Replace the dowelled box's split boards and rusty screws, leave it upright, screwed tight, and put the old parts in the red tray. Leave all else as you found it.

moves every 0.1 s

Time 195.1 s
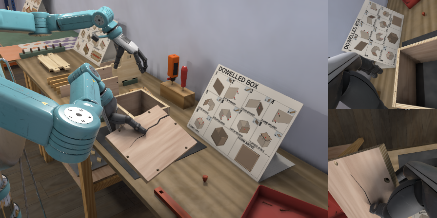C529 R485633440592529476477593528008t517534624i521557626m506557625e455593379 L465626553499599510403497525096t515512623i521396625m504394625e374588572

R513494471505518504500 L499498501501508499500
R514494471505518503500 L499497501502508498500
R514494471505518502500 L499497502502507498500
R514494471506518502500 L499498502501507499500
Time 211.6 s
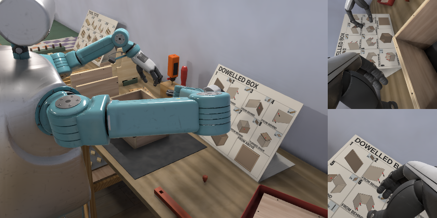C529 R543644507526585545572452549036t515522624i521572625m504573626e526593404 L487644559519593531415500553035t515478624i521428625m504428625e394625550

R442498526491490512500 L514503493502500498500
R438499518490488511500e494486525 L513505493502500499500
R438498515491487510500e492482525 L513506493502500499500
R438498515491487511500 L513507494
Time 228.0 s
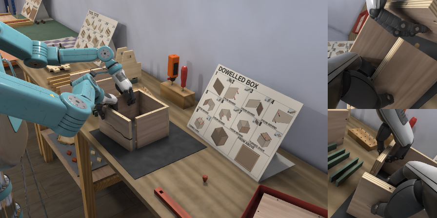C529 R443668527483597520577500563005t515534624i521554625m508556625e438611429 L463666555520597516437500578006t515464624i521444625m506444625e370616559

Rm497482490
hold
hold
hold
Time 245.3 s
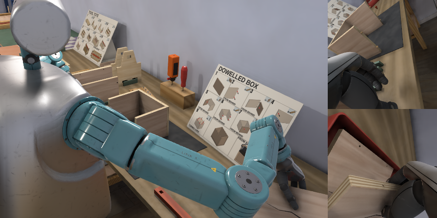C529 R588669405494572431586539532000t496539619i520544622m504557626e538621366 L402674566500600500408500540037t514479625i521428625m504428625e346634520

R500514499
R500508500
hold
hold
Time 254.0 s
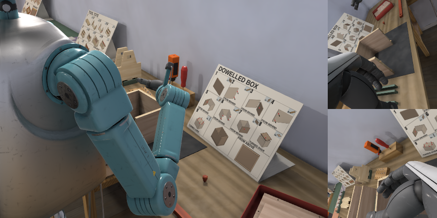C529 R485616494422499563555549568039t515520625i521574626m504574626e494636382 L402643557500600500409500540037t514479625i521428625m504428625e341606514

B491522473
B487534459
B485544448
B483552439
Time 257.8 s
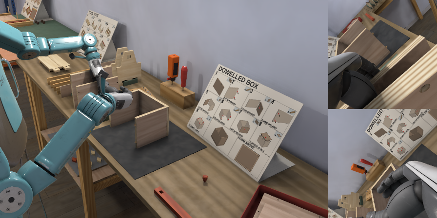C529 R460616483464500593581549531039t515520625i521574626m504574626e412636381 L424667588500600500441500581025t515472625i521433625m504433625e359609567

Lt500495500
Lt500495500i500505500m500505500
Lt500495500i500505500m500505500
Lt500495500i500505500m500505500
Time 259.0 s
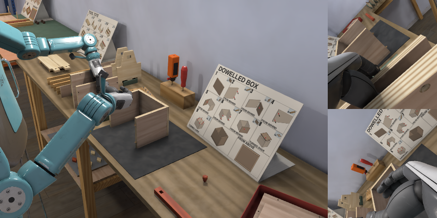C529 R460616483464500593581549531039t515520625i521574626m504574626e413636381 L424667588500600500441500581006t516463624i524442625m503441625e359609567

L500497500m501510495
L501493500
L500487500
L500481500
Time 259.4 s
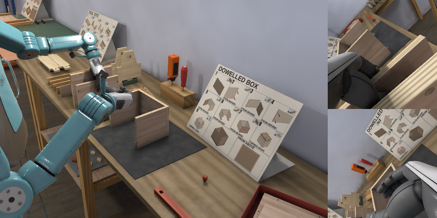C529 R460616483464500593581549531039t515520625i521574626m504574626e412636381 L425664588500600500441500581006t516463624i523442625m504441625e358609568

L500474500
L500471500
L500480500
L500492500
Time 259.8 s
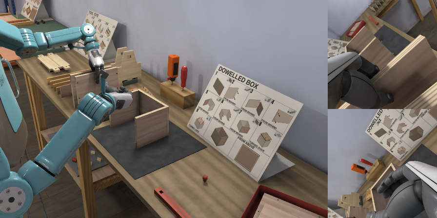C529 R460616483464500593581549531039t515520625i521574626m504574626e413636381 L425655588500600500441500581006t516463624i523442625m504441625e356606570

hold
Li496521490
hold
L502488495497497502500
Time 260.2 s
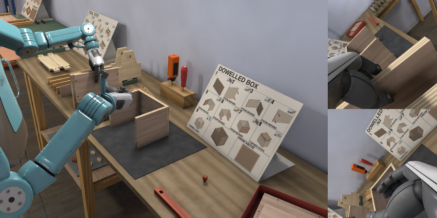C529 R460616483464500593581549531039t515520625i521574626m504574626e412636381 L425654588500600500441500581006t515463624i529445624m504440625e356606570

L506467486492492505500t505468484m501513494
L510455477486487509500
R500500499 L512460470481483511500
L513469466479481512500t509468484
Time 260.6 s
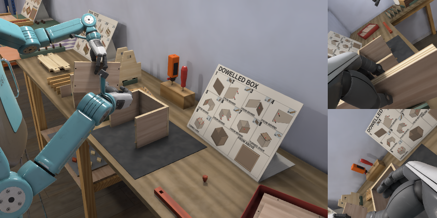C529 R460616482464500593581549531039t515520625i521574626m504574626e412636381 L428640579491598481428507569005t513463624i529447624m504439625e358605570

L513473466478480513500i491518491
R499500499 L513473466478480514500
L513473466478480513500
R500501499 L512473465478480513500t511468484i500519491
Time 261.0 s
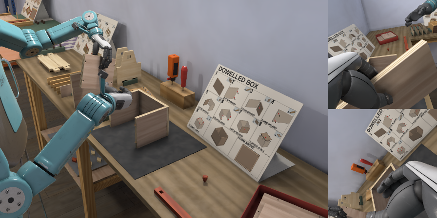C529 R460616482464500593581550531039t515520625i521574626m504574626e412636381 L433628563483584448410508543006t514463624i517443625m504443624e360608568

L512474465478480513500i502518492m501509496
L511478465478480513500t507467484i500520491e491512494
L511483466478480513500i495521489
L510490465478480513500t505468484i500521490m500508496
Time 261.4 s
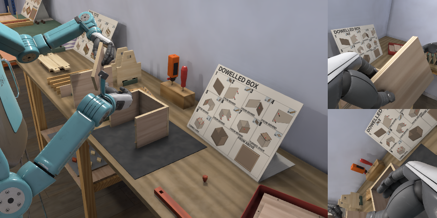C529 R460616482464500593581550531039t515520625i521574626m504574626e412636381 L438618547488561421401499514005t519462624i518441625m505445624e357613565

R500500499 L510497464478480513500
L510501464478480513500t501469484i504520491m500505497
R499500499500500501500 L510502464478480513500
L510503464478480513500t498470485i502522490m500504498
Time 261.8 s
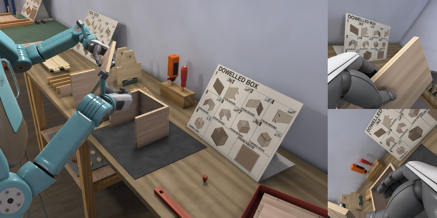C529 R460616482464499593581550531039t515520625i521574626m504574626e412636381 L443616531505533406403480488005t522462624i524441625m505443624e350622558

L510503463478480513500i495523489m500508497
L509503462479480513500m500511495
R500501499 L509502461479480513500e488520471
L507501470483484510500
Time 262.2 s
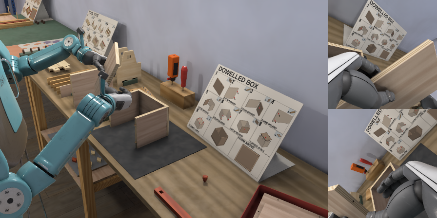C529 R460616482464499593581550531039t515520625i521574626m504574626e412636380 L448616515529506405415456471006t519462624i524442625m504441624e344630548

L503500485491492505500
L501500497
hold
hold
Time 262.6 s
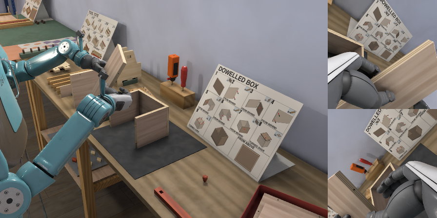C529 R460617482464499593581550531039t515520625i521574626m504574626e412636380 L449616512536500407419450469006t519462624i524442625m504441624e344632544

R493504508505505502500
R487508517510509503500 Lt500470485
R484507527510508503500e472511518
R485503533507506502500e488505518
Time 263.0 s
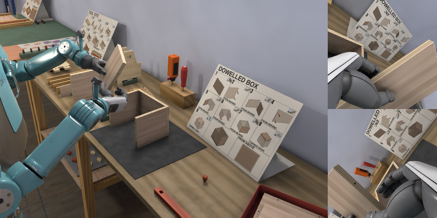C529 R456618488473489595582550529039t515520625i521574626m504574626e403640385 L449616512536501407419450469006t519462624i524442625m504441624e344632544

R488498537504504502500e501501520
R490496535e508499522
R493497523500500500500e507499514 L500500500499500500500
Re503500506
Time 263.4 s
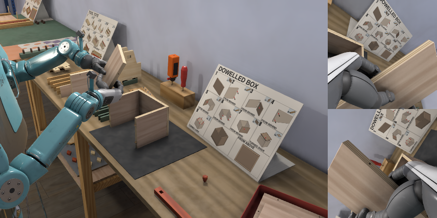C529 R452617502476485596582550529039t515520625i521574626m504574626e404640393 L449616512536500407419450469006t519462624i524442625m504441624e344632544

R500499500 Lt499470485
hold
hold
hold
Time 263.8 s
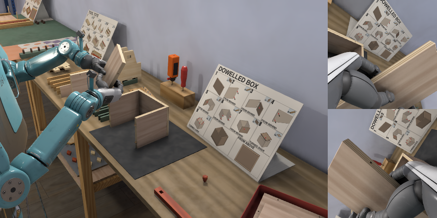C529 R452617502476485596582550529039t515520625i521574626m504574626e404640393 L449616512536500407419450469006t518462624i524442625m504441624e344632544

R500500500t500504500i500496500m500496500
Rt500506500i500493500m500494500
Rt500506500m500494500
Rt500506500i500493500m500494500
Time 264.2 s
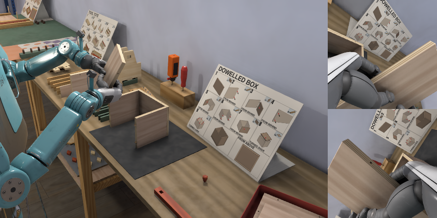C529 R452617502476485596582550529028t516525625i521567626m504568626e405640393 L449616512536500407419450469006t518462624i524442625m504441624e344632544

Rt500505500i500493500m500494500
Rt500505500i500493500m500494500
Rt499505499i500493499m500494499
Rt499505499i500493499m500494499
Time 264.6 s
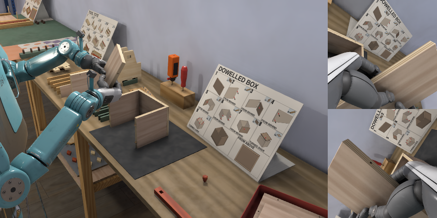C529 R452617502476485596582550529016t515530625i521560626m504562626e404640393 L449616512536500407419450469006t518462624i524442625m504441624e344632544

Rt500505500i500494500m500494500
Ri501500500m500495500
Rt500499500i500499500m500499500
Rt501511496i500491496m500496497
Rt502523490i499482492m500492495
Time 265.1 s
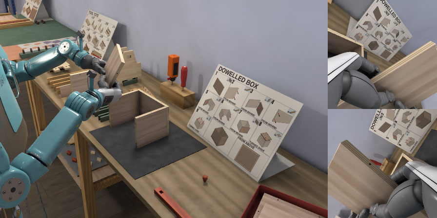C529 R452617502476485596582550528009t515534624i521557626m504558626e405640393 L449616512536500407419450469006t518463624i524442625m504441624e344632544

Rt504531485i498477489m500489494
Rt504530486i498479490
Ri497479490m501489495
Ri497478490
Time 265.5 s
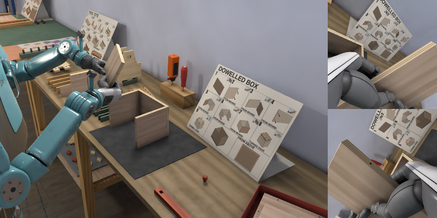C529 R452617502476485596582550528006t515536623i521556625m503557625e404640393 L449616512536500407419450469006t517463624i524443625m504441624e344632544

Lt499470485i496522488
hold
hold
Lt501484494i499511496m500506498
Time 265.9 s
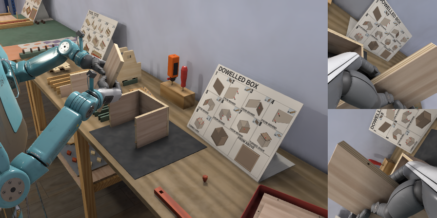C529 R452617502476485596582550528006t515536623i523556625m504558625e404640393 L449616512536500407419450469006t515463624i521443624m504441624e344632544

Lt502500500i501500500m500500501
Lt502501500i501499500m500499500
Lt501501500i501498500m500498500
Lt501501499i501498500m500498499
Lt501501499i501497500m500497499
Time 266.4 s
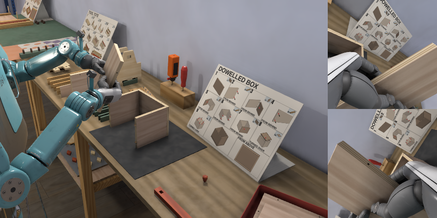C529 R452617502476485596582550528006t515536623i523555625m504558625e404640393 L449616512536500407419450469012t516466624i522440625m504439625e344632544

Lt500509500i501491501m500492500
Lt499514500i500488500m500489500
Lt499511501m500492501
Lt499505500i499495500
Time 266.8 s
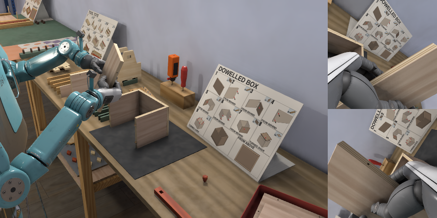C529 R452617502476485596582550528006t515536623i523555625m504558625e404640393 L449616512536500407419450469035t516478624i522429625m504429625e344632544

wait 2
Li499500500
hold
L497500507
L492500519
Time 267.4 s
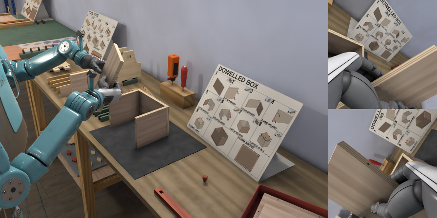C529 R452617502476485596582550528006t515536623i523555625m504558625e404640393 L448616514536500407419450469035t515478624i521428625m504428625e343632545

Rt506529486i497478489 L487500533
L483500543
R500504502495497495500e515495493 L492500550501500500500
R500513505486492487500e535488488 L512501553503500501500
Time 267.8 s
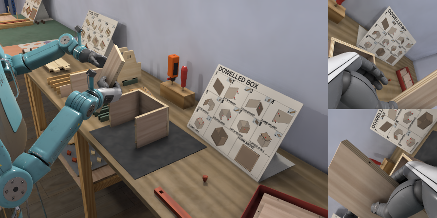C529 R452619502472491596584547529006t515536623i521556625m504557625e407639392 L444616532536501407419450468035t515478624i521428625m504428625e338628551

R502520506480489482500e543484491 L528505544509501502500
R502523507477488480500e540483498 L533512528519502505500
R500522508477488479500e536483505 L530516513526503507500
R499520508477488479500 L527517505529503508500
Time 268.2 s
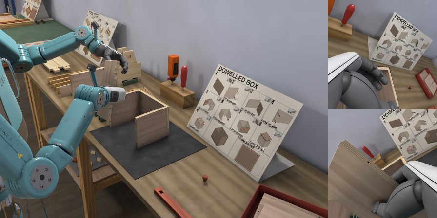C529 R452630505460532586590531531006t515536623i521556625m504557625e423632391 L457623543531529410421455458035t515478624i521428625m504428625e353620559

R499521508477488480500 L526518501530502508500
R499521509477488480500 L526518499530502508500
R498521510477487479500 L526519498530502508500
R498521510477487479500 L526519498529503508500
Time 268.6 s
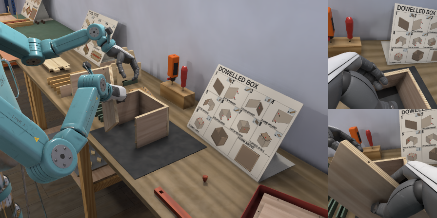C529 R451641508462570561591515539006t515535623i521556625m504557625e434626398 L468632543522568430424467444035t515478624i521428625m504428625e366614561

R497522510477488479500 L526519498529503508500
R497523511477488480500 L526519497530503508500
R496523511477488480500 L526520497530503508500
R496523511477488479500e506482534 L526521496529503507500
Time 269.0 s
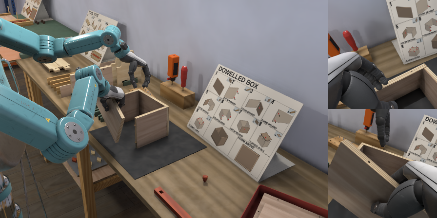C529 R450652511479594527585504552006t516535623i521556625m504557625e438619411 L478642544510593464424483437035t515478624i521428625m504428625e381609556

R498525511479489480500 L526524496529503507500
R501528513481490483500 L526528496530503508500
R505529514486492488500e498484530 L521524497524502506500
R510528513493495493500e502482524 L511512497
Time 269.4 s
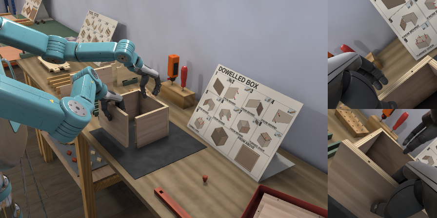C529 R453664516498600501578500562006t516535623i521556625m504557625e438613425 L487651544500600499422499437035t515478624i521428625m504428625e395606545

R512520510498499497500e503486515 L502504499503500500500
R506509505500500499500
Rt504529486
hold
